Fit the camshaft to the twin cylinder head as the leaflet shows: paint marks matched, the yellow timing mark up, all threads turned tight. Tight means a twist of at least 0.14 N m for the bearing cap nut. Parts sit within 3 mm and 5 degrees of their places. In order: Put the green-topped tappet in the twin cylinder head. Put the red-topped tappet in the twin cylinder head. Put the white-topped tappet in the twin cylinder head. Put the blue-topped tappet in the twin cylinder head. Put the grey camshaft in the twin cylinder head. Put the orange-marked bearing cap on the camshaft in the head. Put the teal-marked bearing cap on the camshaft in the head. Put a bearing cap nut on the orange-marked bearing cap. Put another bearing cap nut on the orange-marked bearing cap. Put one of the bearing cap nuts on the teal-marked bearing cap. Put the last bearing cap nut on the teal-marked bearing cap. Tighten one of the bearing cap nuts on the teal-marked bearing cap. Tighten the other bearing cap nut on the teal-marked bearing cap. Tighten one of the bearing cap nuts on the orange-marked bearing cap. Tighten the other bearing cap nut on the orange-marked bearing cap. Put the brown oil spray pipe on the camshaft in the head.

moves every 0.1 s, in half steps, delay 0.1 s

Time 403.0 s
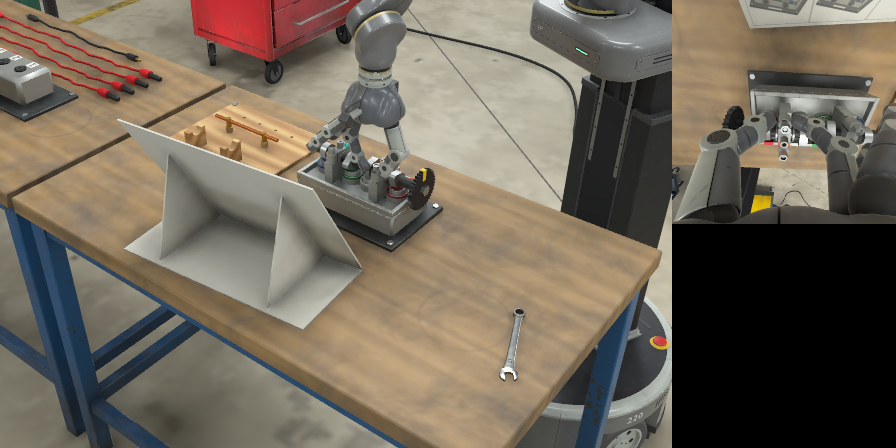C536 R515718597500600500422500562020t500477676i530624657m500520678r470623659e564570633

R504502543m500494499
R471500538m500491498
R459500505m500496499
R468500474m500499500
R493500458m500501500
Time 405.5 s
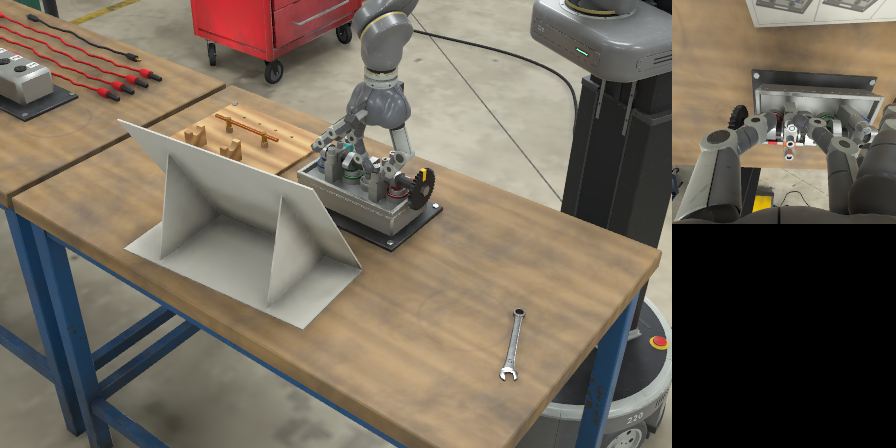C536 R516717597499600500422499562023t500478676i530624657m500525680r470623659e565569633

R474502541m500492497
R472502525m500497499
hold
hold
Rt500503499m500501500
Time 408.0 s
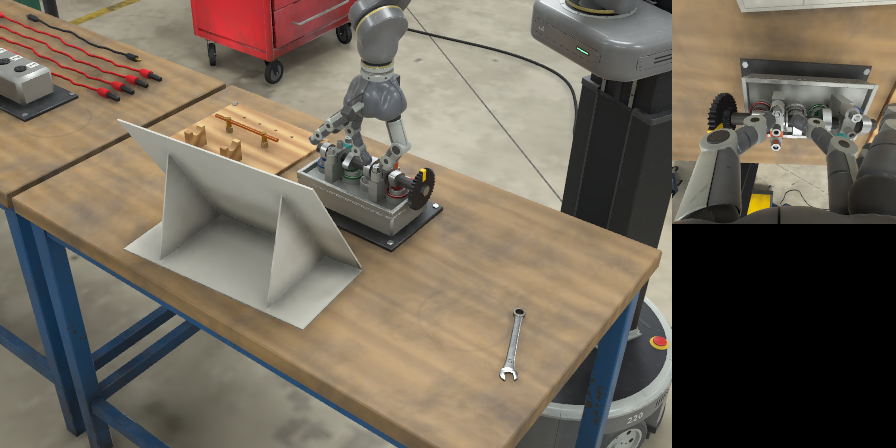C536 R514718603500600500422500562022t500475677i530624657m500520678r470623658e563570636

R528502464t500505498m500501500
R543500496t500502499
R532498526
R506502544m500495499e495494528
R472502541m500491498
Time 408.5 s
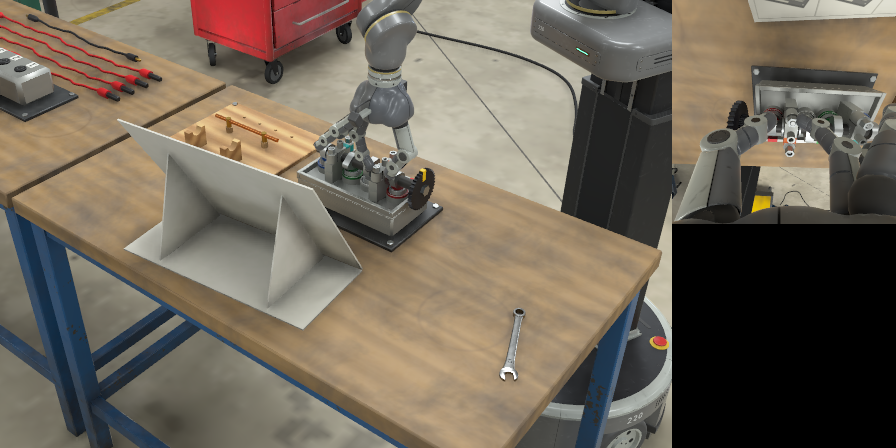C536 R518718599499600500422499562026t500478676i530624657m500527680r470623658e565568633

R458504508m500496499
R468502474m500499500
R493500458
R527500466t500505499
R543498496
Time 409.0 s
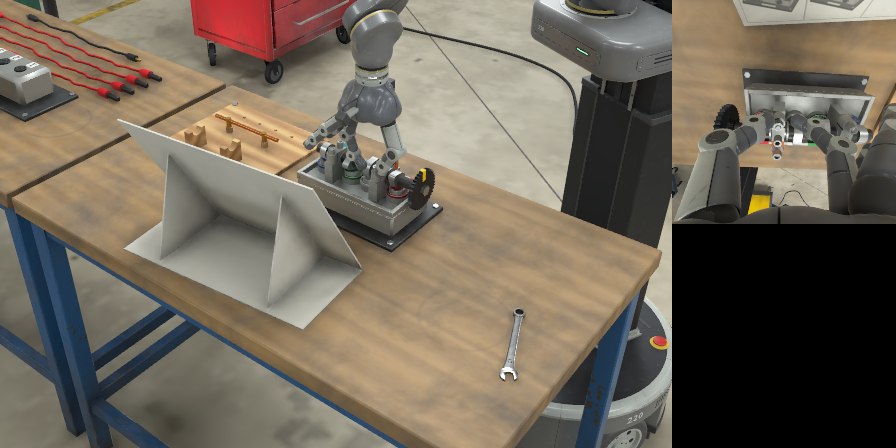C536 R512718598500600500422500562020t500476676i530624657m500520678r470623658e562571634

R532498526t500501500
R504504543m500495498
R473502539m500491497
R459504509t500499500
R464502477m500499500
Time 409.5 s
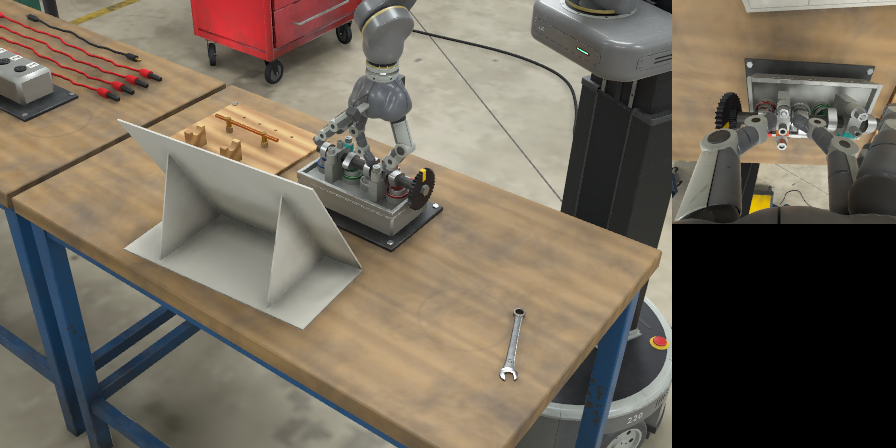C536 R515717603499600500422500562019t500478676i530624657m500520678r470623658e564569636

R482500471t500504499
R501500481t500506499
R511500489m500501500
R509498493t500501500
hold
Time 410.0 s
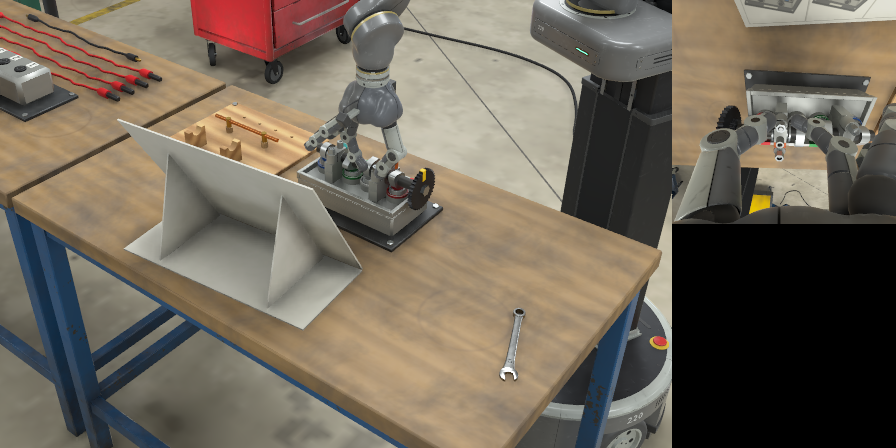C536 R512718598500600500422500562019t500478676i530624657m500520678r470623658e563571634

hold
hold
R504500502502488505500t500498500m500502500
R507502505505476509500
R507500505506472511500m500501500
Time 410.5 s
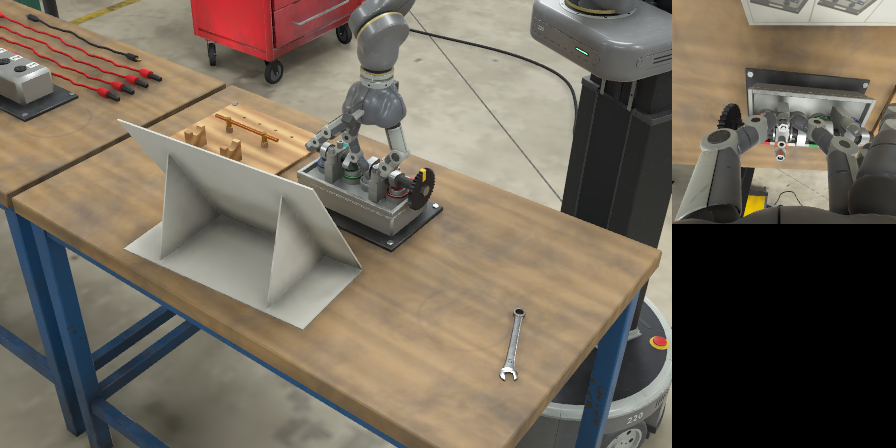C536 R513718598498600501419498559020t500478676i530624657m500521678r470623658e564570633

R506500507508472512500
R508502508508474512500
R508502506506476511500
R508502508504484506500
Rt500503500m500496500r500502498
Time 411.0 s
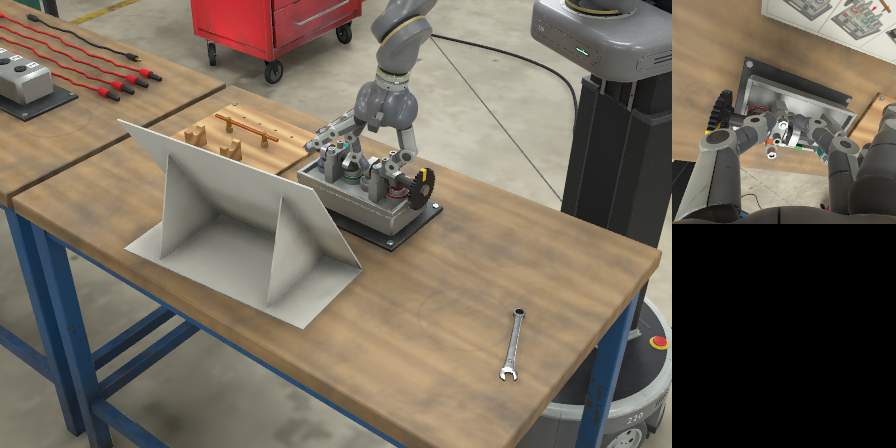C536 R515718599485599504407485535021t500478675i530624657m500522678r470623658e569568629

Rt500504500
Rm500495500
Rt500498501m500495500r500502498
Rm500495500
Rm500495500
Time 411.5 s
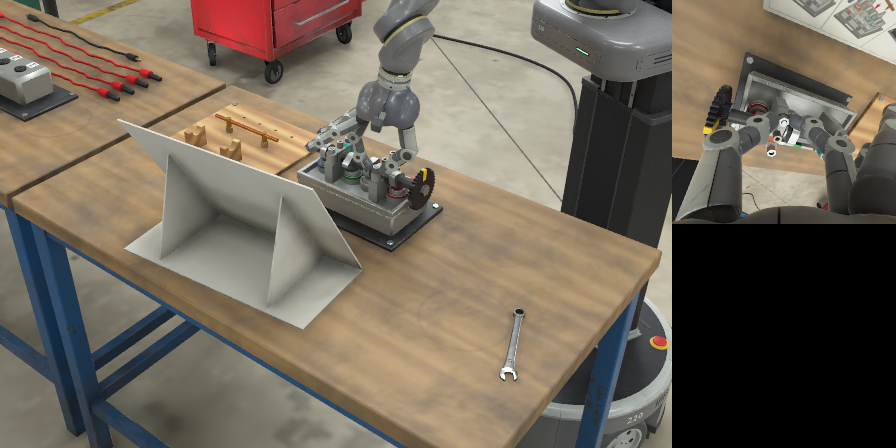C536 R515718600485599505407485534012t500481675i530624657m500516678r470622659e570567628

Rt500503499i500499501m500495498r500502498
Rt500505499i500496503m500494497r500500499
Rt500507498i500494505m500492496r500499501
Rt500507498i500493506m500490496r500499501
Ri500494505m500489496r500499500
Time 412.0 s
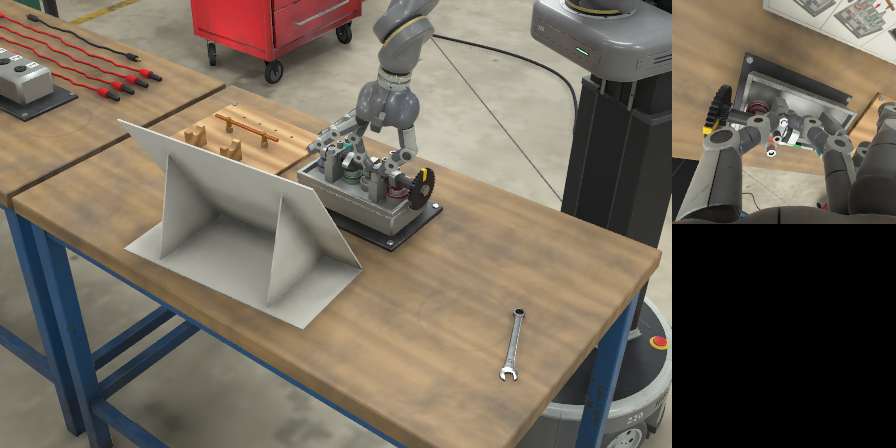C536 R515718600486599505407485534009t500482675i530620661m500515678r470619662e570567628

Rt500507498i500493505m500488495r500498501
Rm500487495r500498501
Rt500508497i500495503m500485494r500493505
Rt500509497i500496503m500484494r500492505
Ri500496502m500483493r500492505
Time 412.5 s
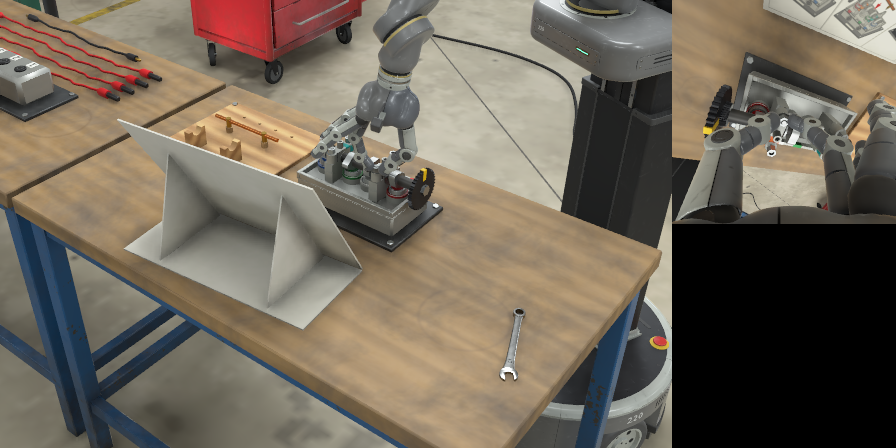C536 R515718600486599505407485534008t500483675i530611667m500514678r470614665e570567628

Rt500510496i500496502m500482492r500495503
hold
Rt500511495i500498502m500480491r500497502
Rt500512495i500498502m500478490r500497502
Rt500513495i500497502r500496502
Ri500496502m500476489r500497502
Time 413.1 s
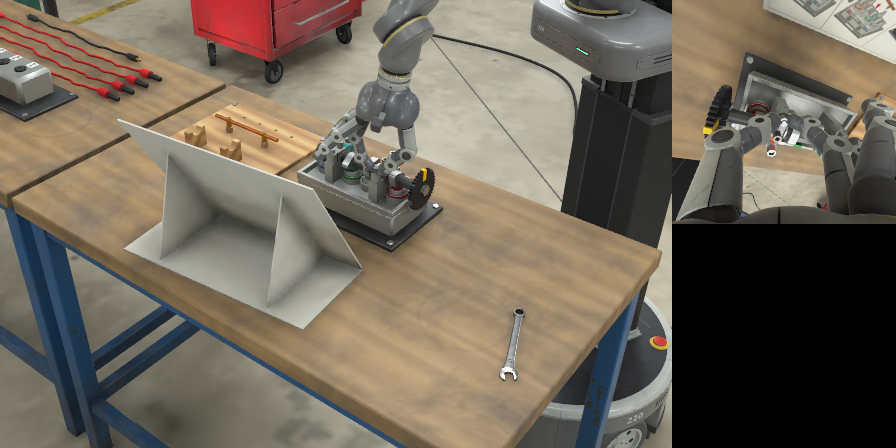C536 R515718600486599505407485534007t500484675i530607670m500514678r470606670e570567628

Rt500514494i500496502m500475488r500497502
Rt500515494i500497502m500474488r500497502
Ri500496502m500474487r500496502
Rt500510496i500494503m500481492r500494503
Rt500507497m500486494r500494503
Ri500496502r500495502
Ri500497501
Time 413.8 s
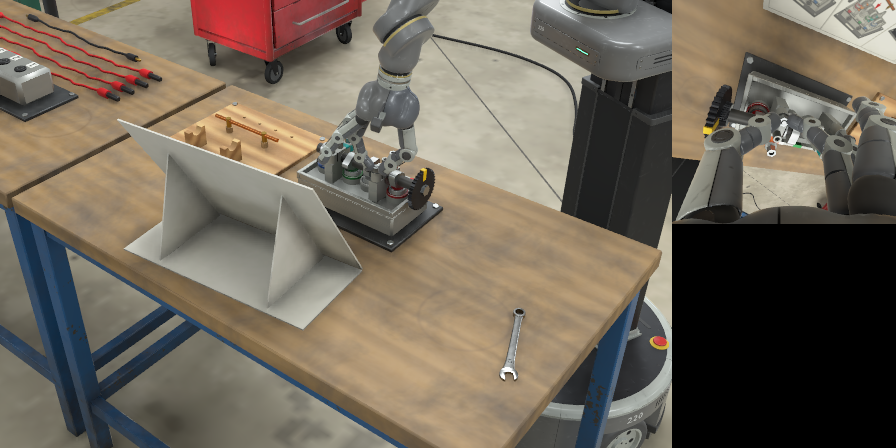C536 R515718600486599505407485534008t500483675i530597676m500514678r470596676e570567628

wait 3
Rt500504499m500493497
Rt500499500m500499500
Rt500498500m500501500
Rt500497500m500502500
Rt500496500m500503500
Rt500496500m500504500
Rt500496500
Rt500496501
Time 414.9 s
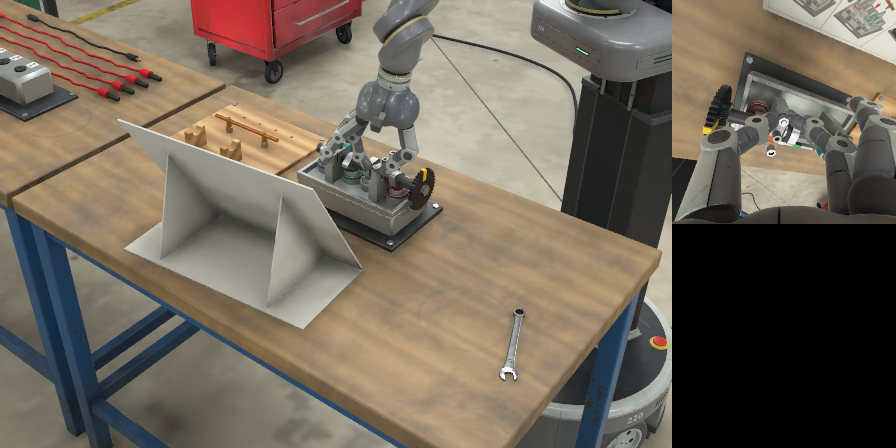C536 R515718600486599505407485534016t500480674i530594676m500519678r470595676e570567628

Rt500495501
hold
Rt500495501
Rt500495501
R502500501t500500502i500530481m500494500r500530481
Rt500501502
Rm500494500
Rt500503501i500508493m500494500
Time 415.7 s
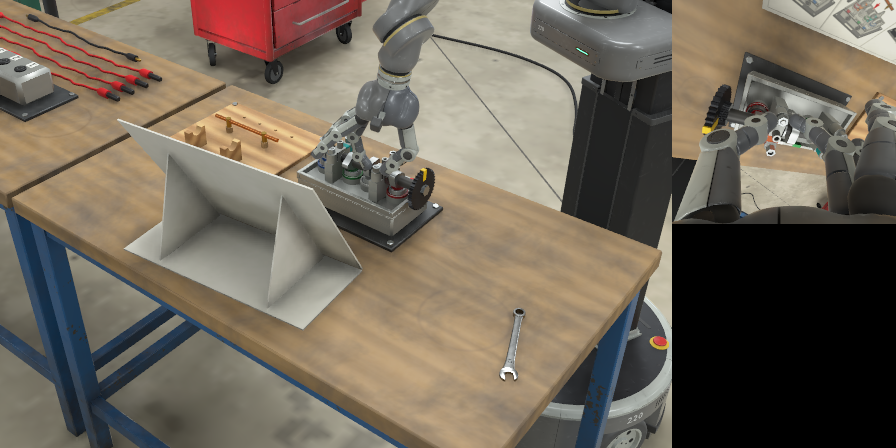C536 R515718600486599505407485534014t500480675i530616664m500516678r470617663e570567628

Rt500501500m500496498
Rt500507497i500497503m500486493r500497503
Rt500514493i500494505m500475487r500493506
Rt500518491i500493506m500469483
Rt500515493i500492506m500473486r500492506
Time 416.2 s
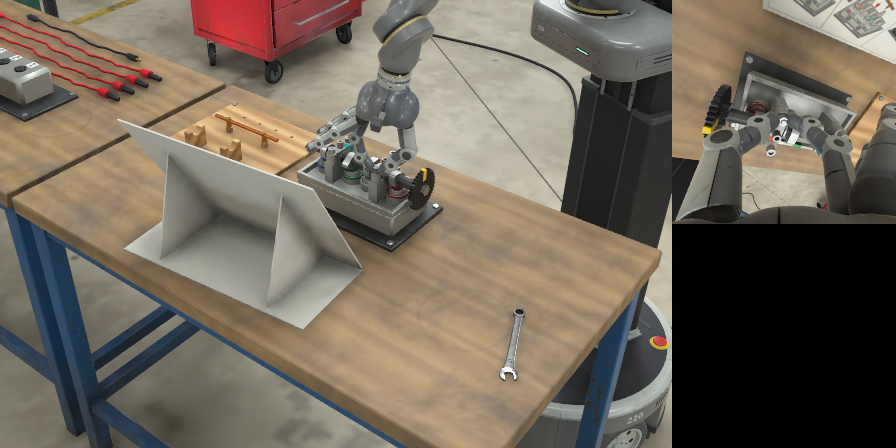C536 R515718600486599505407485534008t500482675i530622660m500514678r470622660e570567628

Rt500509497i500492506m500480492r500492506
Rt500505498i500492506m500486494r500492506
Ri500492505r500492505
R500500500t500506498i500492505r500492505
Ri500492505r500493504
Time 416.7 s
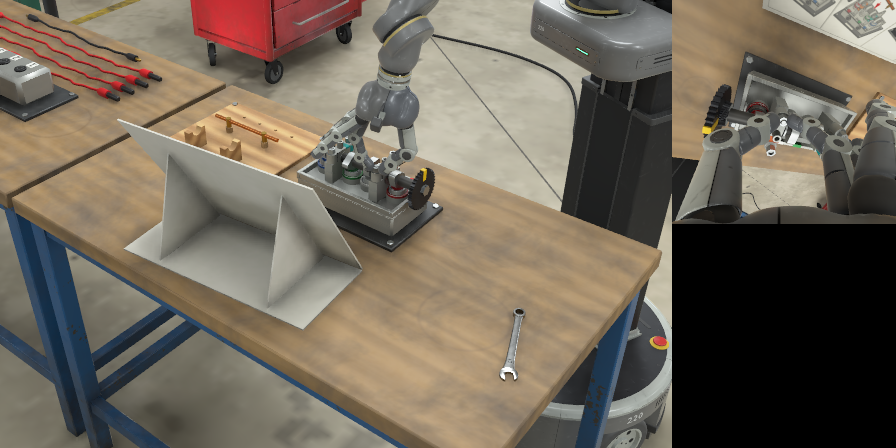C536 R515718600486599505407485534008t500482674i530610669m500514678r470609669e570567628

Ri500492505r500493504
hold
Rr500495502
hold
Rr500497501
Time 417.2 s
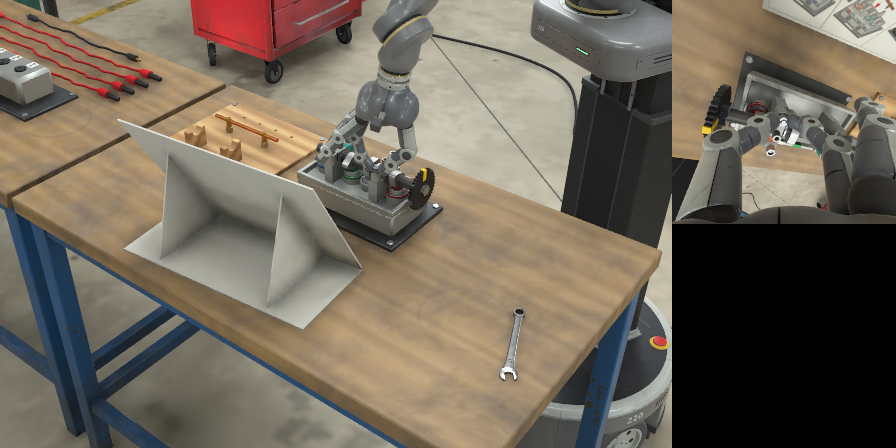C536 R515718600486599505407485534008t500482675i530599675m500513678r470598675e570567628

Rr500496501
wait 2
Rt500503499m500493497r500501500
Rt500499500m500499500
Rt500498500m500501500r500502500
Rt500497500m500502500
Rt500496500m500503499
Rt500496500m500503499
Rt500496500m500503500
hold
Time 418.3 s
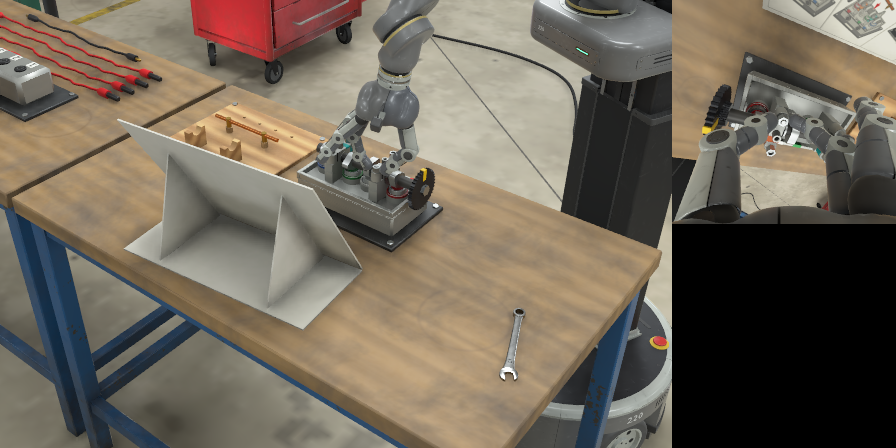C536 R515718600486599505407485534015t500479674i530599675m500518677r470597676e570567628

Rt500496501
R500502500t500496501
R500504500t500500502i500526482m500495500r500528481
hold
R502502501t500501502m500495500
R502502501t500496501m500495500
